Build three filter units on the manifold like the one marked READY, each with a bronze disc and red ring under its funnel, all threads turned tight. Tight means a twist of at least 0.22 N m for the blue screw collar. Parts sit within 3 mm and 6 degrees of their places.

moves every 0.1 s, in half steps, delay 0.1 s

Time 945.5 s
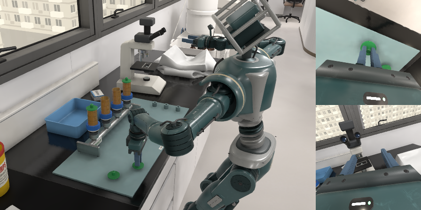C527 R546617705414500550550500586072e667616664 L487698504500600500478500402013e520624439

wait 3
L500496500
L499492502
L498480504
L494466508
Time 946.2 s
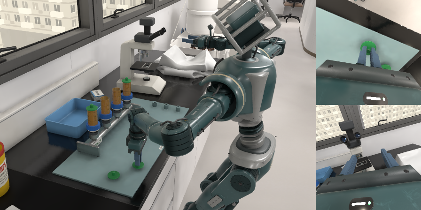C527 R546617705414500550550500586072e667616664 L487697504500600500478500402013e520624439

L485448521
L476436535
L466430548
L459428558
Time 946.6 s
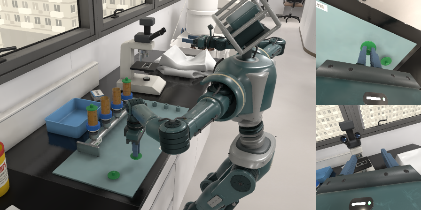C527 R546617705414500550550500586072e667616664 L484687509500600500478500402013e517623442

L454426564e438474556
L452428568e440464559
L452432568
L452434568
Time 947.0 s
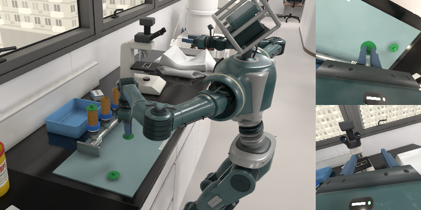C527 R546617705414500550550500586072e667616664 L475671522500600500478500402013e504618453

L450436571
L448438570
L447438572
L447440572
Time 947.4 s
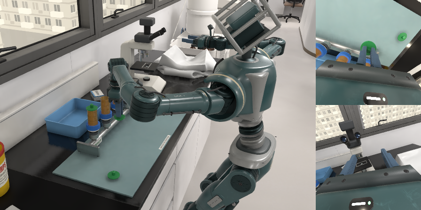C527 R546617705414500550550500586072e667616664 L463655539501600500478500402013e492609473

L449442573
L450446571
L453456566
L457468557
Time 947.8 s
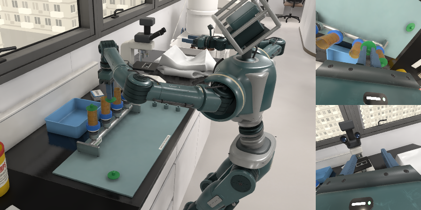C527 R546617705414500550550500586072e667616664 L453645553501600500478500402013e487604487

L467484542
L479496528
L489504512
L495506504
